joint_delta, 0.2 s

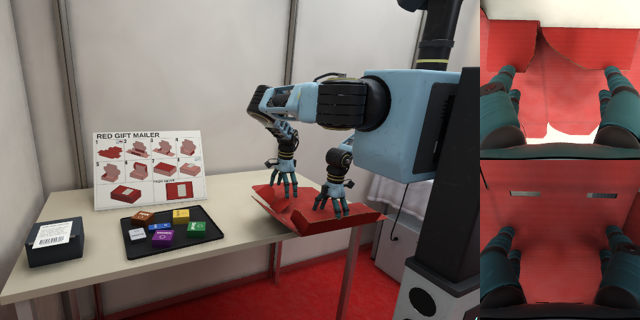R joints 81 21 -121 108 -111 60 96, 335 -47 794, 0 1 -100, -100 1 0, 112, tips 18 -66 131, 19 66 131, -19 66 131, -19 -66 131. L joints 87 9 -119 67 -81 61 54, 519 48 839, 0 0 -100, 100 -4 0, 112, tips 19 65 131, 19 -65 131, -19 -66 131, -19 66 131. Torso joints 741. Base. Camera -376 666 1273, 87 -40 -28, -41 -91 4

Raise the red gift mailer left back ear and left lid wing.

R492495494488495494494490t499502501i500496502m500498501r500503500 L568572503601514525511500t500500500i500499500m500500500r500500500 T499 B500500500
